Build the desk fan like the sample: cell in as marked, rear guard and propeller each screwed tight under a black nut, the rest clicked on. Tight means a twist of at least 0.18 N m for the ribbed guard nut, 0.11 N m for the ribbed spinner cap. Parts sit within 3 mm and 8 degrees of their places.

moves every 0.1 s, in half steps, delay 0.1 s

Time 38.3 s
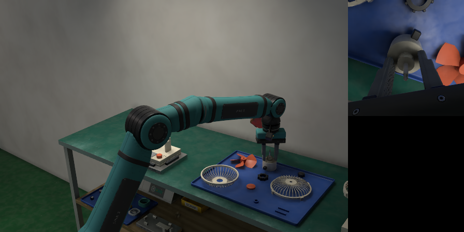C522 R588708621500600500400500505034

hold
hold
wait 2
R498478501500498500500
R487452505500494500500
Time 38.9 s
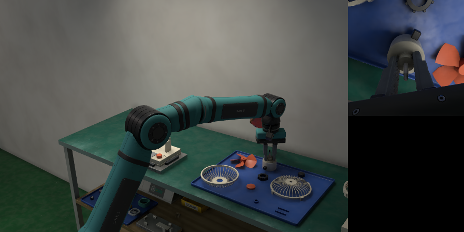C522 R588708621500600500400500504022

R455422514500482500500
R421412522500466500500
R390418531500454500500
R373432537499446503500
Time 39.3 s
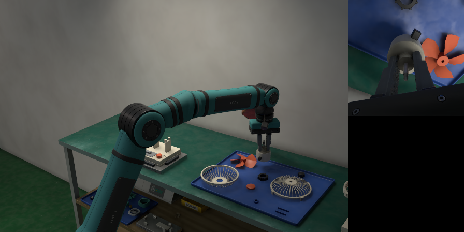C522 R580696623501600500400501492022

R363446540499442503500
R360454542499440503500
R355462542501440502500
R354466540501440502500
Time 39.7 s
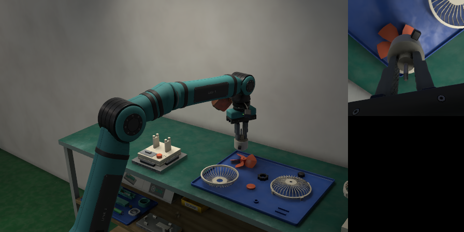C522 R557686630501600500408500460022

R353472541501438502500
R354476543499438503500
R352478544499438503500
R352480544501438502500
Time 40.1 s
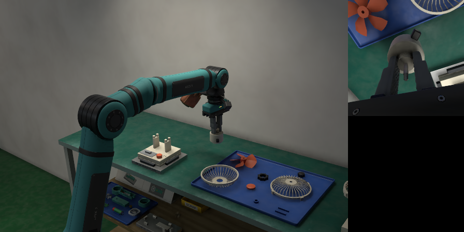C522 R533681637501600500428500431022

R352484544501436502500
R351486542501436502500
R352490544499436503500
R354490543501438502500
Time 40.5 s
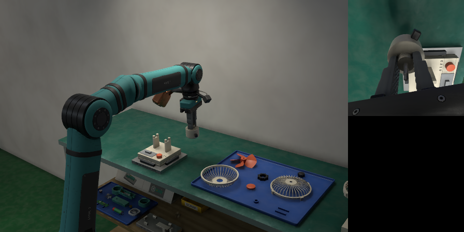C522 R511678644501600500453500412022

R360496542500442500500
R371498538500446500500
R398504529501456502500
R428508521499468503500
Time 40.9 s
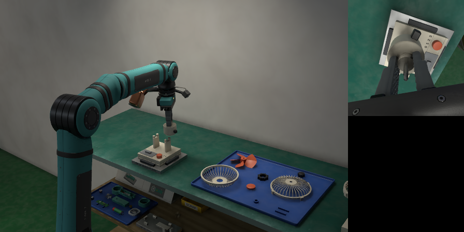C522 R485677651501600500489500401022

R462508513
R483504506
hold
hold
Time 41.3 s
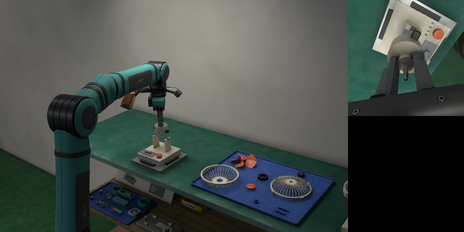C522 R478678654500600500499500400022

hold
R503510501
R504518503
R504526503
R504530500
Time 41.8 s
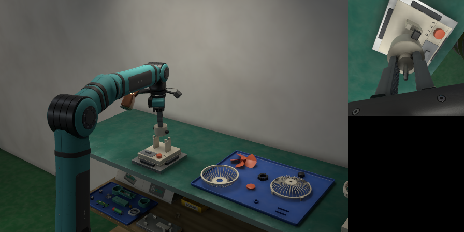C522 R478679654500600500499500400022

R504534500
R504536498
R503532501
R502528499
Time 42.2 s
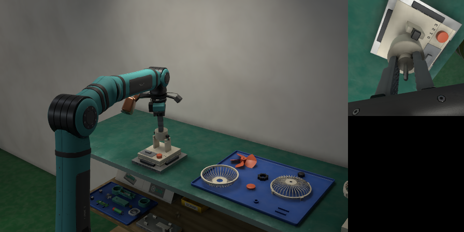C522 R478684654500600500499500400022

R503520501
R503516501
hold
hold
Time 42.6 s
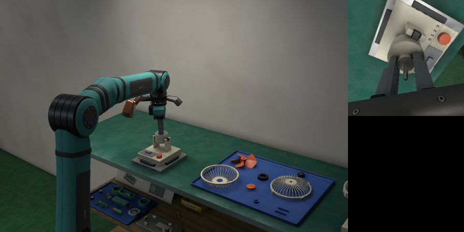C522 R478687654500600500499500400022

R504510500
R504516500
R504520500
R503526501
R503532501
R503536501
R504540500
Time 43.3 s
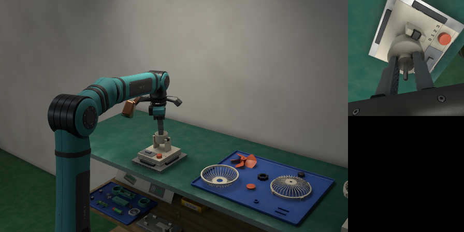C522 R478688654501600500499500400022

R504544500
R504546500
R504544500
R504536500
R504524500
R504514500
R504504500
R504502500
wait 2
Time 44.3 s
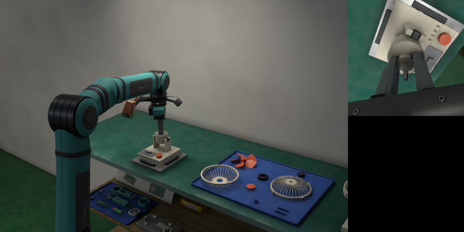C522 R478688654500600500499500400022

hold
R503504501500500500512
hold
hold
hold
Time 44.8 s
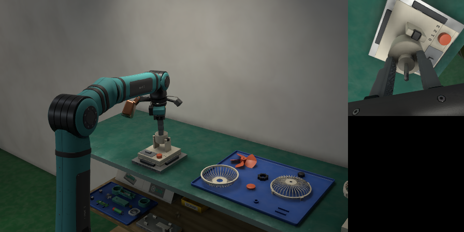C522 R478688654500600500499500400033

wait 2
R502474499
R505440497
R519400488500498500500
R539384476500496500500
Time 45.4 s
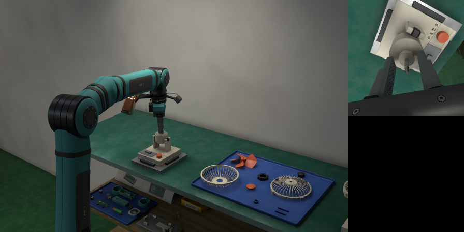C522 R478684654500600500499500400034

R576410455500492500500
R606452435500490500500
R627506422500488500500
R631542418500488500490
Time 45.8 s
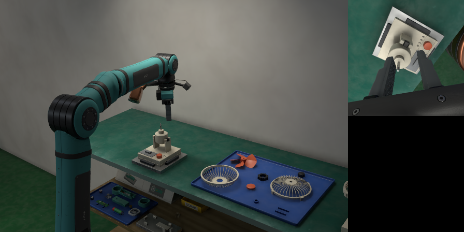C522 R490669646500600500504500400034

R629568419500488500500
R626582420500488500500
R620594423499488498500
R618600427499488498500
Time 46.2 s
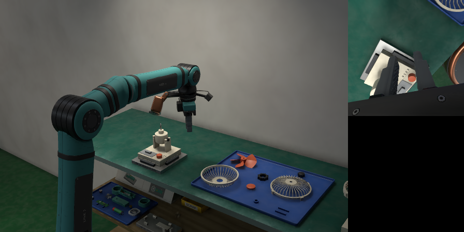C522 R508677635500600500510501401024

R610602430499490498500
R602598435497490499500
R579584448
R556566465500494500500
